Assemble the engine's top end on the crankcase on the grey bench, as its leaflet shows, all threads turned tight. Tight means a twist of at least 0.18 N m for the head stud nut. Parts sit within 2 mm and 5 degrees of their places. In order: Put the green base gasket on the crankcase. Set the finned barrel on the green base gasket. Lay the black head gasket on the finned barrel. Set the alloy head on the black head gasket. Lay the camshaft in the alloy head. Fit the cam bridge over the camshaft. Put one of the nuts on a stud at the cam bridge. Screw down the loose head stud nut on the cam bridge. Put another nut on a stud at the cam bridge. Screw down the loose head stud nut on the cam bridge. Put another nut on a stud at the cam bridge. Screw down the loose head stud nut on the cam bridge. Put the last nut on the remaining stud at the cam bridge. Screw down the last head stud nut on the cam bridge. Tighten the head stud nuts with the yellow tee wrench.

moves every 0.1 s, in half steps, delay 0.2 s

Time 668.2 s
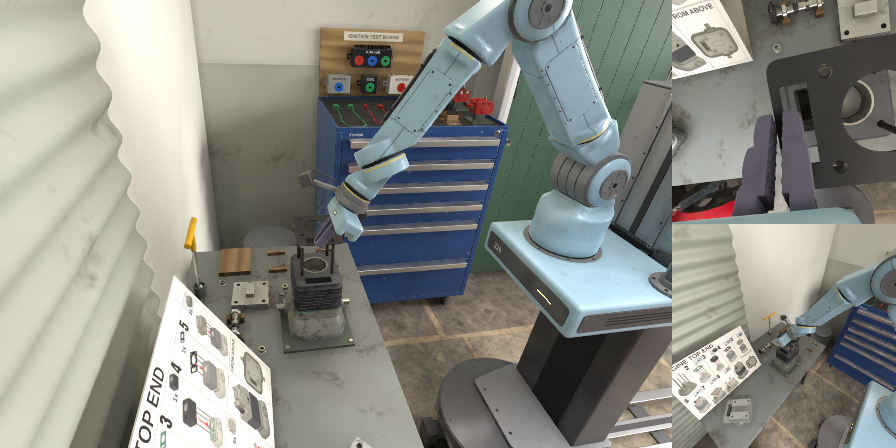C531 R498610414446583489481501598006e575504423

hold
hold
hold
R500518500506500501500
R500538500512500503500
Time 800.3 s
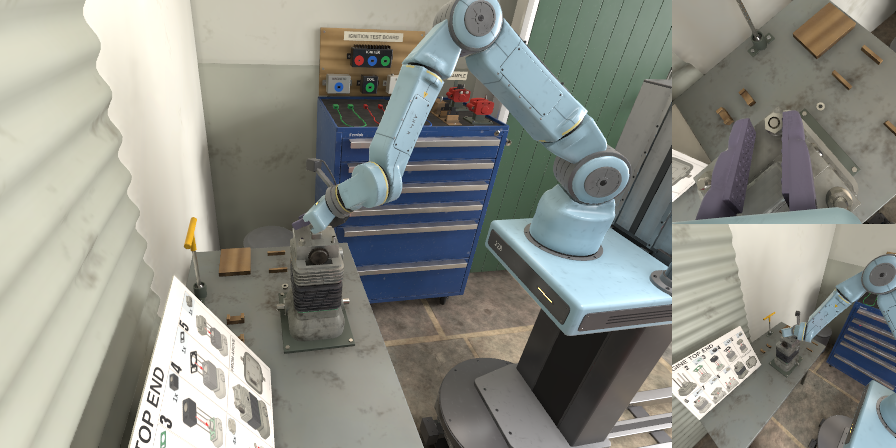C531 R488612439427563528535500594022e562513451

R500502502488500466500
R498500500488500470500
R498500500487500472500
R500500500489500472500e492514547
R500502500490500471500e486528569
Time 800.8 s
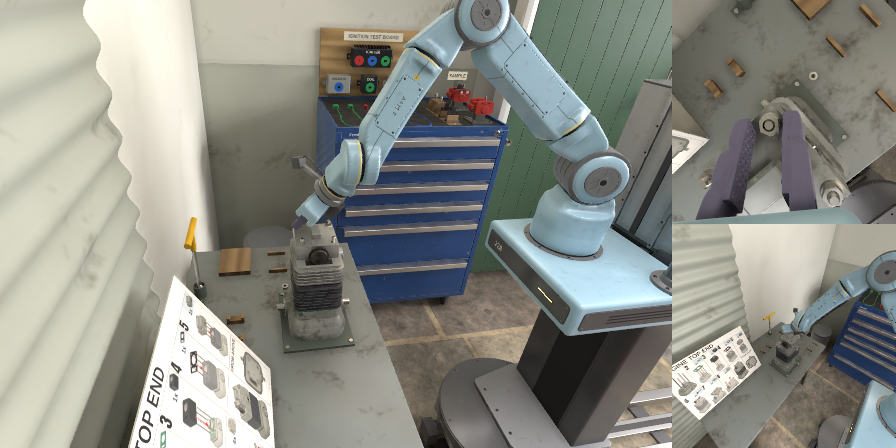C531 R487613439445581521535499594022e564510451

R502504500486500464500e479548586
R502502500483500456500e473566587
R502502500484500454500e471572571
R502502498485500460500
R502502498488500468500
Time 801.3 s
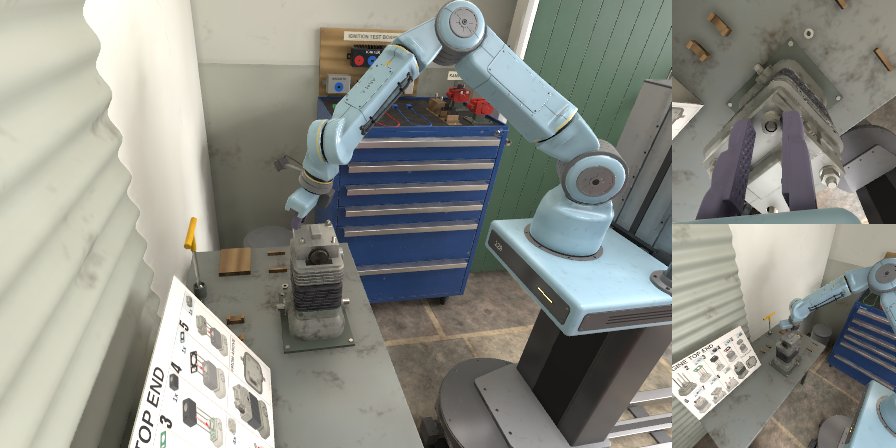C531 R487613439478597509535499594022e558524472

R502502500491498479500
R498502500497466488500
R494500501500422496500
R490500501500398500500
R490500501500390500500e490546531
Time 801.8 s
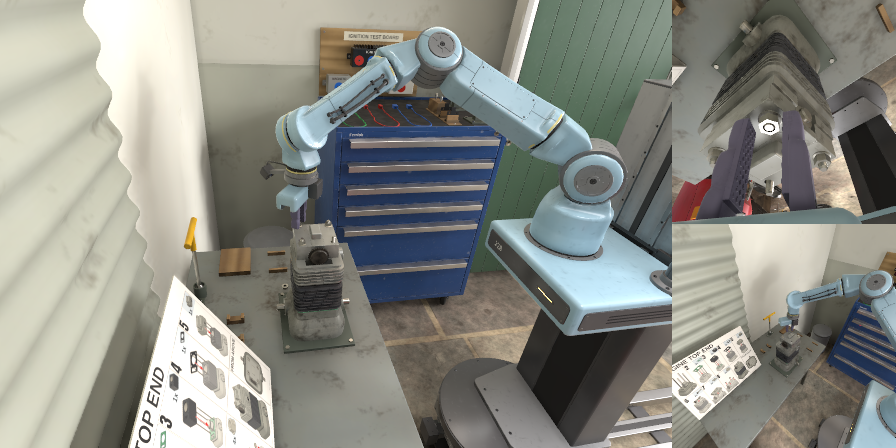C531 R487613439500600501517499599022e554534476

R490502497500390500500e489548527
R493502495500390500500e489548523
R495500493500388500500
R495500493500390500500
R497502492500390500500e491544511
